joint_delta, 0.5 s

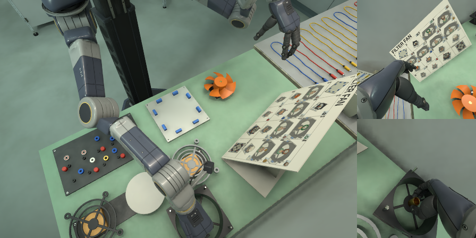R joints 20 71 -49 34 39 -57 11, 752 -278 22, 1 0 -100, 100 -8 1, 18, tips 15 29 124, 24 62 125, 6 62 125, -10 41 58, -22 40 53. L joints 34 72 -32 98 42 -116 23, 527 243 241, 0 0 -100, -100 0 0, 96, tips 15 12 123, 21 -106 124, 4 -106 125, -13 -107 122, -28 -104 102. Torso joints 550. Base. Camera 711 -323 680, -36 31 -88, 65 76 0

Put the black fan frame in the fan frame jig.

R507529511530501447507485t501512497i499494499m500495498r500501499l500501498 L500500500501500500500500
